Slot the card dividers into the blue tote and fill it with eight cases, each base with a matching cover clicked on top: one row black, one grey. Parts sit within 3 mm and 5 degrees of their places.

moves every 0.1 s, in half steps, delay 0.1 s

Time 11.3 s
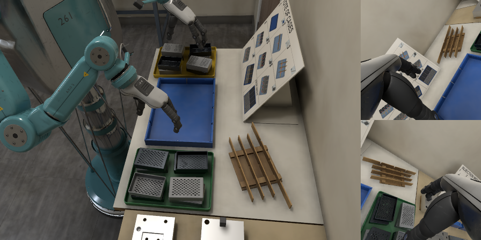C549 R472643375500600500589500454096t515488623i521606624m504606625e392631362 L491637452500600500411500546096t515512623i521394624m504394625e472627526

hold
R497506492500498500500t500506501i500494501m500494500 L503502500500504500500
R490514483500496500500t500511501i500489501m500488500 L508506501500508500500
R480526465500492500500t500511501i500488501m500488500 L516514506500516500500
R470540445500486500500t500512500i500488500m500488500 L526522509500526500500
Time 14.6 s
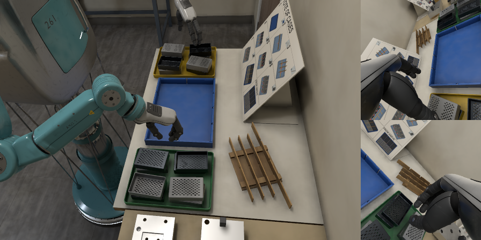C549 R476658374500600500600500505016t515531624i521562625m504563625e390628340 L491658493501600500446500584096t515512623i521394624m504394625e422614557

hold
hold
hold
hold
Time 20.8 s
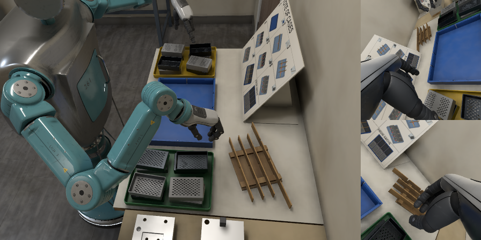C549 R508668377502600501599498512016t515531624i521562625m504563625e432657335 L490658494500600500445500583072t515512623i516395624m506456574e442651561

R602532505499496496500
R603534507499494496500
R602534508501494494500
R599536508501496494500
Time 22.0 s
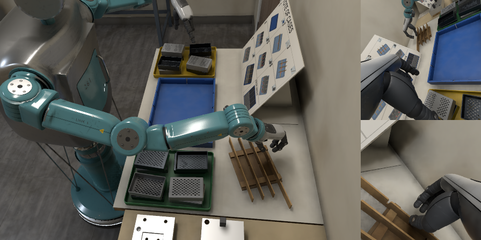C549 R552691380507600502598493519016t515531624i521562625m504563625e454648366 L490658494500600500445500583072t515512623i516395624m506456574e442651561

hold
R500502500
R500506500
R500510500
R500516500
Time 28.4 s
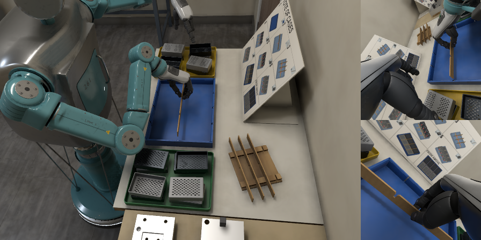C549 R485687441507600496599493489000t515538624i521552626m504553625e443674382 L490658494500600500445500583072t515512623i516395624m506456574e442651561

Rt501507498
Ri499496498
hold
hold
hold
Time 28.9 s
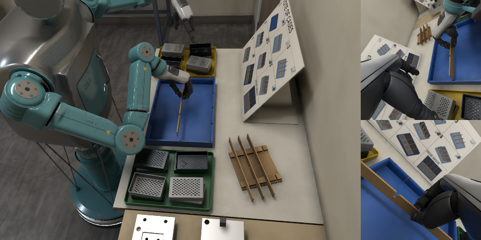C549 R485687441507600496599493489000t515538624i521552625m504553625e443674382 L490658494500600500445500583072t515512623i516395624m506456574e442651561

hold
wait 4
R499506498497498500500
R500514497
R502520499496498498500
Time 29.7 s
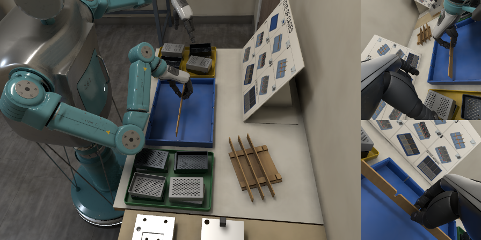C549 R485688440507600495599493490000t515538624i521552625m504553625e442675381 L490658494500600500445500583072t515512623i516395624m506456574e442651561

R500522500
R498520501
R501516502498500501500
R502510503
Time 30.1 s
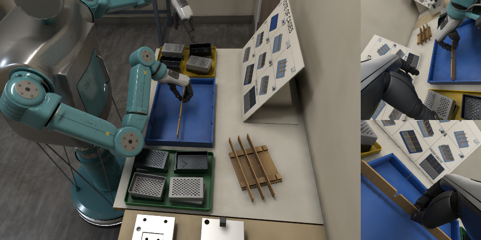C549 R485692440508600494599492491000t515538624i521552625m504553625e441676381 L490658494500600500445500583072t515512623i516395624m506456574e442651561

R502504506500500500500
R501504504502500499500
R500506503504500499500
R500508500504500499500
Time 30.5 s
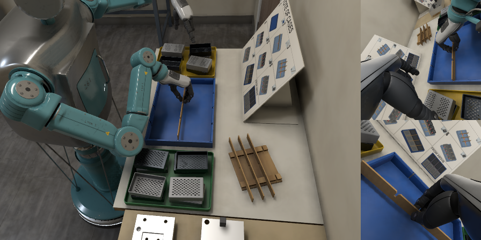C549 R486694441508600494599492490000t515538624i521552625m504553625e441677381 L490658494500600500445500583072t515512623i516395624m506456574e442651561

R499512498504500499500
R498518497504500499500
R498520497
R500518497
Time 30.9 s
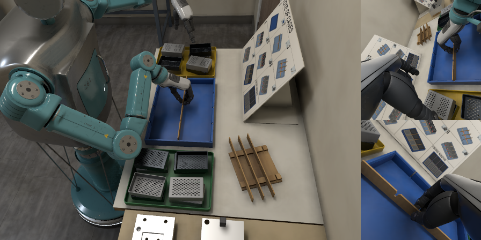C549 R485697441508600497599492490000t515538624i521552625m504553625e439679379 L490658494500600500445500583072t515512623i516395624m506456574e442651561

R502514499
R500508497
hold
R500500500
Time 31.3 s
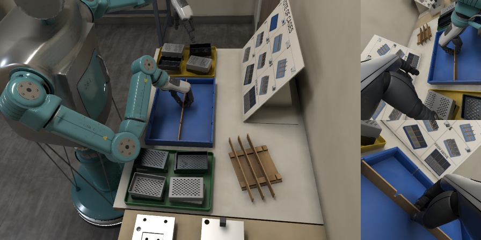C549 R485699441508600497599492490000t516538624i521552625m504553625e438679378 L490658494500600500445500583072t515512623i516395624m506456574e442651561

hold
Rt501505499i500497499
R500502500t500502500i500499500m500499500
Rt500499500i500501500m500501500
R500504500t500499500i500501500m500502500
Rt500498500i500502500m500502500
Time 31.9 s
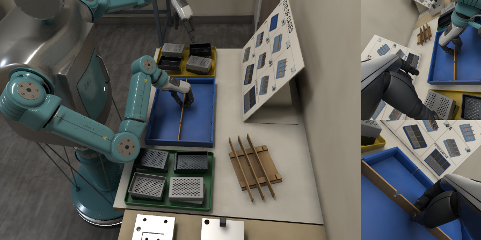C549 R485699441508600497599492490002t515537624i521554626m504554625e438679378 L490658494500600500445500583072t515512623i516395624m506456574e442651561

Rt500497500i500503500m500503500
R500498500t500494500i500507500m500507500
R500488500i500507500m500507500
R500476500t500497500i500506500
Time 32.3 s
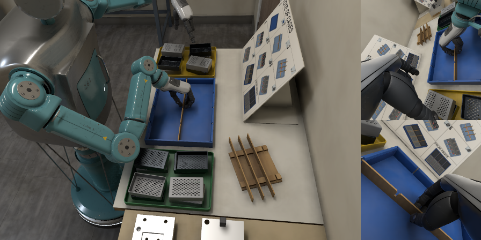C549 R485699441508600497599492490012t515532624i521559625m504560625e438679378 L490658494500600500445500583072t515512623i516395624m506456574e442651561

R503458498
R507444493500498500500
R521440475500496500500e528464485
R538446458500494500500e535446456
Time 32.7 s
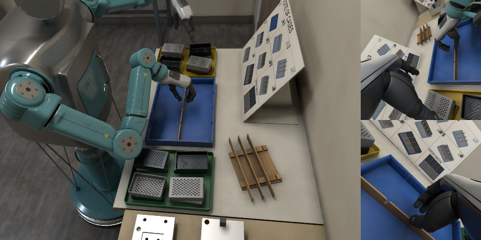C549 R487688438508600498599491492016t515531624i521562626m504562625e442674378 L490658494500600500445500583072t515512623i516395624m506456574e442651561

R556464440500492500500e530438429
R567480429501492502500e514452423
R571492424501490502500e497472431
R571498424500490500500e490482441
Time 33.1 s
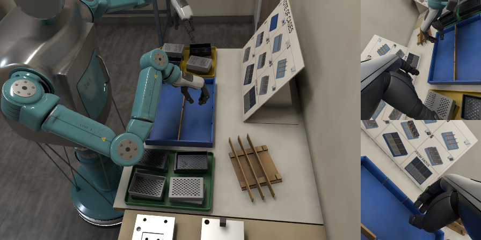C549 R501683424508600498600492498016t515531624i521562626m504562625e446664363 L490658494500600500445500583072t515512623i516395624m506456574e442651561

R570500423502490499500e487486451
R570500423502490499500e486492461
R571502424502490499500
R571502424500490500500
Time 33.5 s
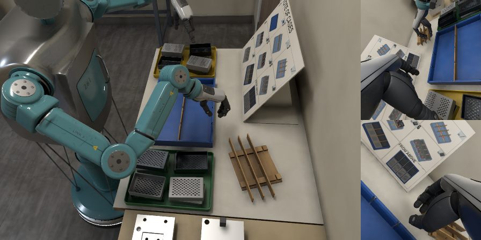C549 R516683408508600500600492506016t515531624i521562626m504562625e444662354 L490658494500600500445500583072t515512623i516395624m506456574e442650561

R571500424500490500500
R571500424502490499500
R568502424502490499500
R567508425502490499500
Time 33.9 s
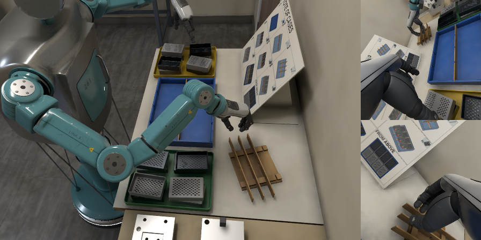C549 R532683392507600501599493513016t515531624i521562626m504562625e445657351 L490658494500600500445500583072t515512623i516395624m506456574e442650561

R561522434502492499500
R552532445499492498500
R534534465
R517528483
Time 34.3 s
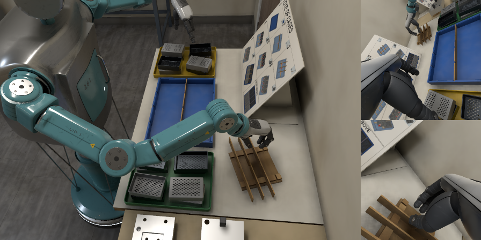C549 R543689380507600501598493519016t515531624i521562626m504562625e447653354 L490658494500600500445500583072t515512623i516395624m506456574e442650561

hold
R500506500
hold
hold
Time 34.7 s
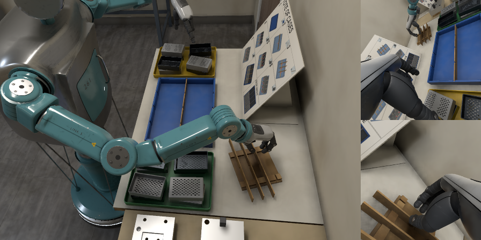C549 R543691379508600501598492519016t515531624i521562626m504562625e447654354 L490658494500600500445500583072t515512623i516395624m506456574e442650561

R500504500
R500510500
R501518502
R498524501
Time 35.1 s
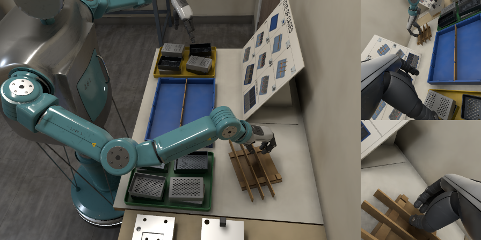C549 R544693379507600501598492519016t515531624i521562626m504562625e447655355 L490658494500600500445500583072t515512623i516395624m506456574e442650561

R498526501
R500526500
R500520500
R500512500
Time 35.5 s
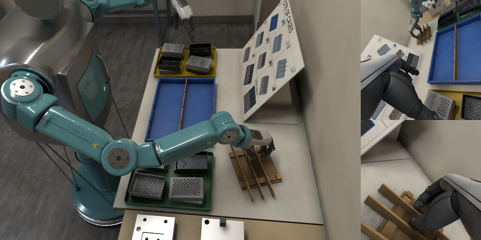C549 R543698379507600501598492519016t515531624i521562626m504562625e447657356 L490658494500600500445500583072t515512623i516395624m506456574e442650561

hold
R500502500
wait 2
Rt500503500i500497500m500497500
Rt500505500i500495500m500495500
Rt500505500i500494500m500495500
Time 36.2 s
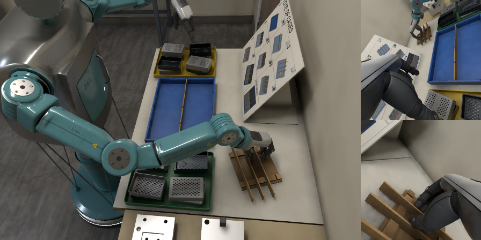C549 R543699379508600501598492519014t515532624i521561626m504561625e447657356 L490658494500600500445500583072t515512623i516395624m506456574e442650561

Rt500505500i500494500m500495500
Rt500504500i500494500m500495500
Rt500504500i500494500m500494500
Rt500504500
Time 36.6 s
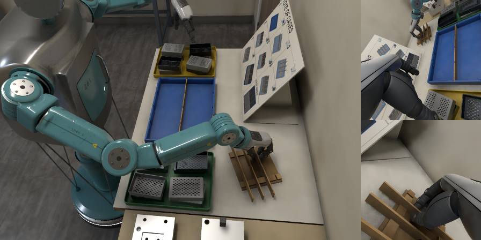C549 R543699379508600501598492519002t515538625i521554626m504555626e447657356 L490658494500600500445500583072t515512623i516395624m506456574e442650561

Rt500503499i500497499m500499499
R500498500t501507497i500496497m500499498
R500490500t501509496i500495497
R500478500t501509497i499494498m501497499
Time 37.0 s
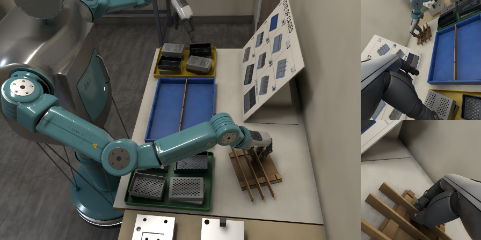C549 R543698379507600501598492519000t515539624i521553626m504554625e447657356 L490658494500600500445500583072t515512623i516395624m506456574e442650561

R499460498
R498444501502498499500i499493498
R484440512500494500500
R467448526500488500500
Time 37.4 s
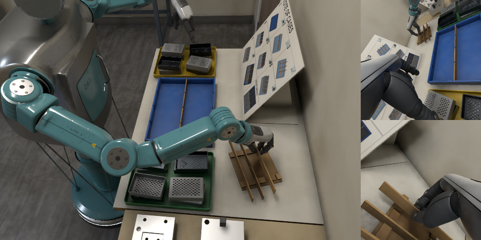C549 R543689380508600502598492520000t515539624i521552626m505553626e447654353 L490658494500600500445500583072t515512623i516395624m506456574e442650561

R444466542500480500500e480504465
R425486556500474500500
R413498565498470501500
R410498567498470501500
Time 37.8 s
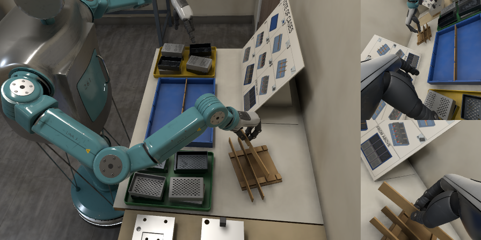C549 R530683389509600502593491535000t515539624i521552626m505553626e441657346 L490658494500600500445500583072t515512623i516395624m506456574e442651561

R414500569501468502500
R420502570501468502500
R431500572498466501500
R439500573498464501500
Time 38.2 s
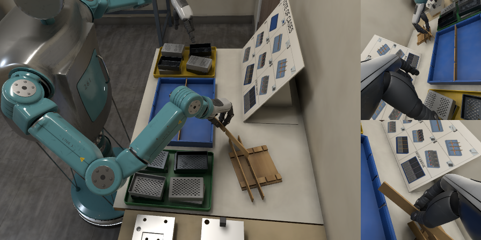C549 R512682404508600503583491555000t515539624i521552626m505553626e438661344 L490658494500600500445500583072t515512623i516395624m506456574e442651561

R447500577501462502500
R452500577500462500500
R454498577500462500500
R454498577500462500500
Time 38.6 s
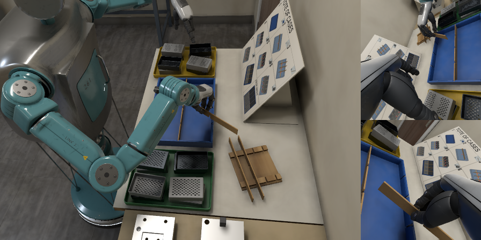C549 R500682420508600504565492576000t515539624i521552626m505553626e440662348 L490658494500600500445500583072t515512623i516395624m506456574e442650561

R453498575500462500500
R453498575500462500500
R456498576499462498500
R456502576499462498500
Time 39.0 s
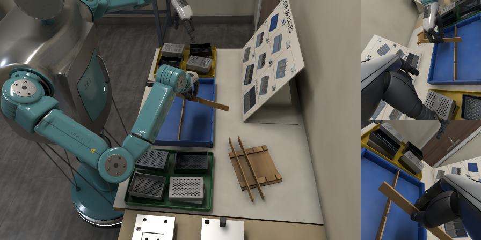C549 R490682437506600506540492591000t515539624i521552626m505553626e444663357 L490658494500600500445500583072t515512623i516395624m506456574e442650561

R456512573500464500500
R459522566500468500500
R469526549500476500500
R481522531500484500500
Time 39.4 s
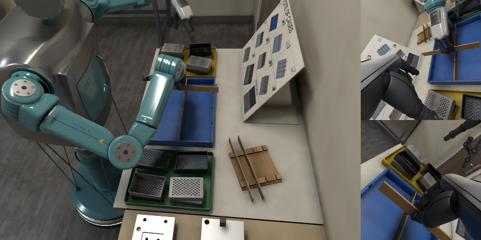C549 R481685452506600506516493598000t515539624i521552626m505553626e447664366 L490658494500600500445500583072t515512623i516395624m506456574e442650561

R491514514500492500500
R496504505
hold
hold
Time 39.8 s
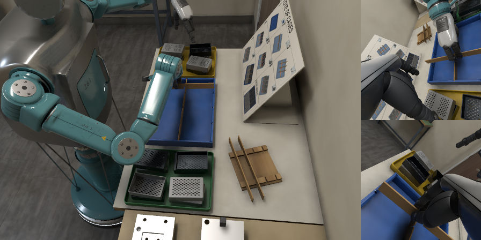C549 R479687455505600507511493599000t515539624i521552626m505553626e447665367 L490658494500600500445500583072t515512623i516395624m506456574e442650561

Rm500497498
Ri500496498
hold
hold
hold
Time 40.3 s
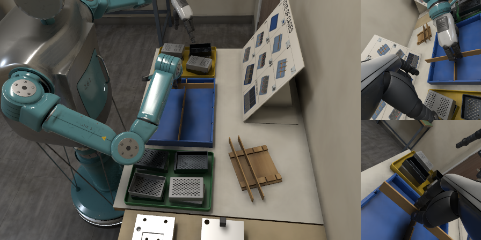C549 R479687455505600507511493599000t516539624i521553626m504553625e447665367 L490658494500600500445500583072t515512623i516395624m506456574e442651561

hold
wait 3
R500506500
R501514502500498497500
R501520502
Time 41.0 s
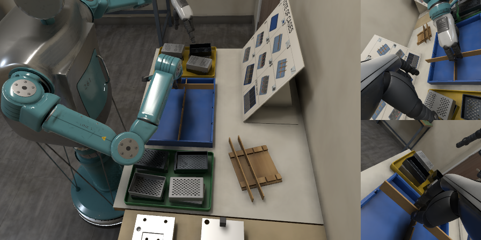C549 R479689455506600507510493599000t516539624i522553626m504553625e446666367 L490658494500600500445500583072t515512623i516395624m506456574e442650561

R501520502500498497500
R500520500
R498518501500500497500
R496510501
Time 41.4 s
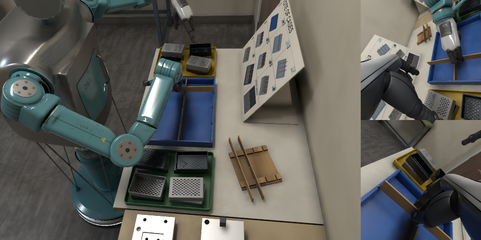C549 R479693455508599507509492599000t516539624i522553626m504553625e445668367 L490658494500600500445500583072t515512623i516395624m506456574e442650561

R496504501500500500500
R497504500500500503500
R498506501501500504500
R500508500502500506500
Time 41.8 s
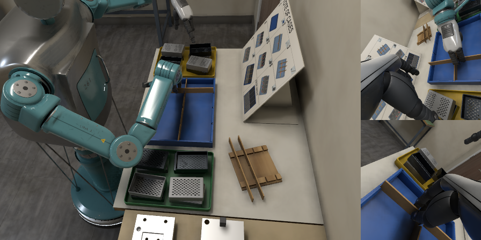C549 R479694455506600507510492599000t516539624i522553626m504553625e444668367 L490658494500600500445500583072t515512623i516395624m506456574e442650561

R502512499500500507500
R503518500
R503520500501500502500
R503518500
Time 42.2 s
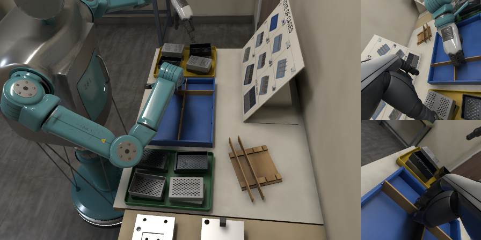C549 R479697455503600508510492599000t516539624i522553626m504553625e444670367 L490658494500600500445500583072t515512623i516395624m506456574e442650561

R502514499
hold
hold
hold
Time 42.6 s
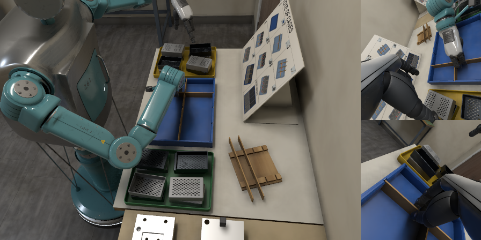C549 R479699455503600508510492599000t516539624i522553626m504553625e443670367 L490658494500600500445500583072t515512623i516395624m506456574e442650561

R500502500t500504499i500498499m500498499
Rt500501500i500499500m500499500
Rt500499500i500501500m500501500
Rt500498500i500502500m500502500
Rt500498500i500503500m500503500
Rt500497500i500503500m500503500
R500490500t500494500i500507500m500507500
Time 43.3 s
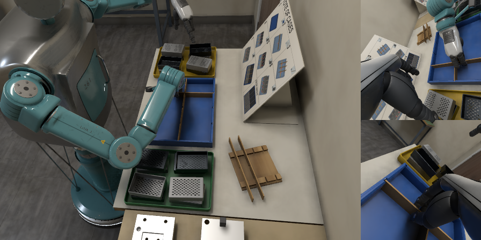C549 R479699455503600508510492599005t515536624i522556626m504556625e443670367 L490658494500600500445500583072t515512623i516395624m506456574e442651561

R502478499t500495500
R503458498
R505444494500502500500
R515440480500510500500
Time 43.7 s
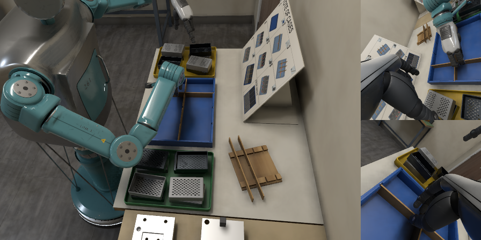C549 R480691454503600508511491599015t515532624i522562626m504562625e445667367 L490658494500600500445500583072t515512623i516395624m506456574e442650561

R528448460498520501500i499500500e510468473
R542462442500528503500
R549478431501532502500
R552492425500534500500
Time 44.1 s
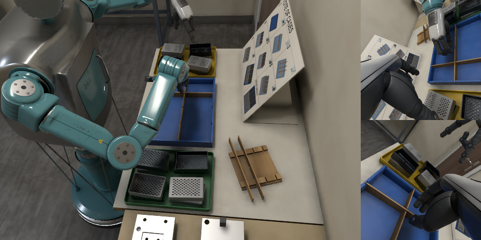C549 R488683443504600508529492595016t515532624i521562626m504562625e446662360 L490658494500600500445500583072t515512623i516395624m506456574e442650561

R554498424500536500500
R554500424500536500500
R554502424500536500500
R554502424500536500500
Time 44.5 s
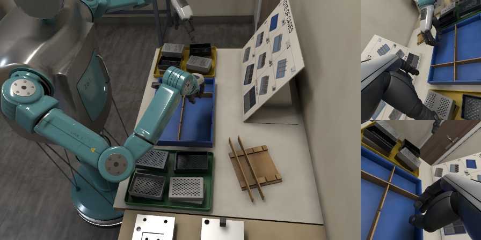C549 R500683427505600507553492584016t515532624i521562626m504562625e442661351 L490658494500600500445500583072t515512623i516395624m506456574e442650561

R557500425500536500500
R555500426500536500500
R554500424500536500500
R554500424500536500500
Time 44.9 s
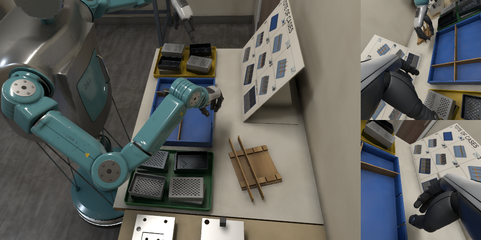C549 R512683410506600505574492567016t515531624i521562626m504562625e440660347 L490658494500600500445500583072t515512623i516395624m506456574e442650561

R554500424500536500500
R555500426500536500500
R554500424500536500500
R554504424499536498500
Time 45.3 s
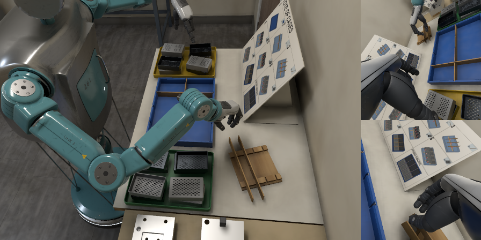C549 R524683394507600504589492545016t515531624i521562626m504562625e440658345 L490658494500600500445500583072t515512623i516395624m506456574e442650561

R554510427497536500500
R548522436498532501500
R539532448500526500500
R523534466499516498500
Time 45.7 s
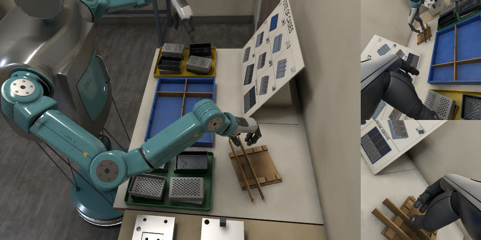C549 R534687380507600502597493523016t515531624i521562626m504562625e442656347 L490658494500600500445500583072t515512623i516395624m506456574e442650561

R511526485499508498500
R505514494
R502506499
hold
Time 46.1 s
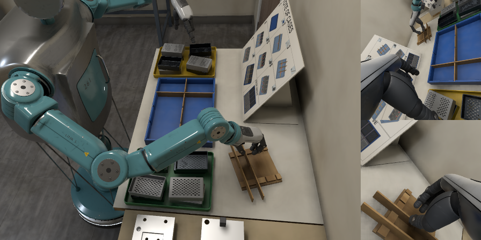C549 R536691378507600502598492519016t515531624i521562626m504562625e442658347 L490658494500600500445500583072t515512623i516395624m506456574e442650561

hold
R500504500
R500510500
R498518501
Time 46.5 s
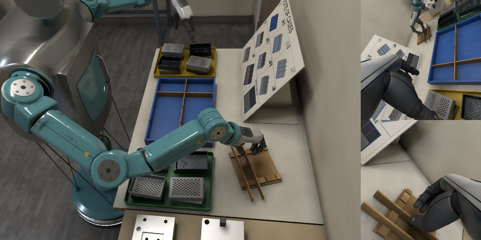C549 R536692378507600501598492519016t515531624i521562626m504562625e442658347 L490658494500600500445500583072t515512623i516395624m506456574e442650561

R498524501
R500526500
R500526500
R500520500
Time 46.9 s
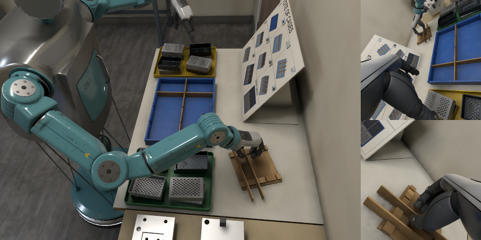C549 R535697378507600501598492519016t515531624i521562626m504562625e441660348 L490658494500600500445500583072t515512623i516395624m506456574e442650561

R500512500
hold
R500502500
hold
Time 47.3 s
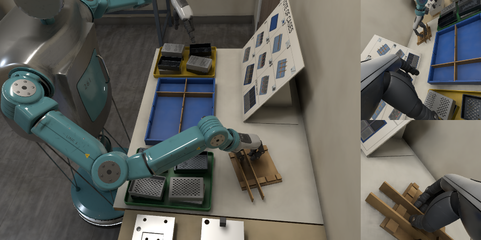C549 R535699378507600501598492519016t515531624i521562626m504562625e440661348 L490658494500600500445500583072t515512623i516395624m506456574e442650561

hold
Rt500503500i500496500m500497500
Rt500505500i500494500m500495500
Ri500494500m500495500
Rt500505500i500494500m500495500
Rt500505500i500494500m500495500
